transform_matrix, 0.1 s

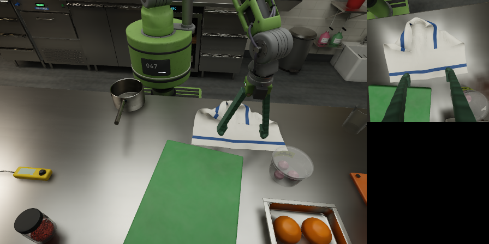R 606 383 62, 0 0 -100, -1 100 0, 128. Camera 1120 204 611, -70 -4 -71, -8 100 2
matrix: -1.000 -0.005 -0.005 0.606 -0.005 1.000 -0.002 0.383 0.005 -0.002 -1.000 0.062; gripper: 0.128

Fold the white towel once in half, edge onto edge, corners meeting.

matrix: -1.000 -0.006 -0.003 0.610 -0.006 1.000 -0.001 0.382 0.003 -0.001 -1.000 0.037
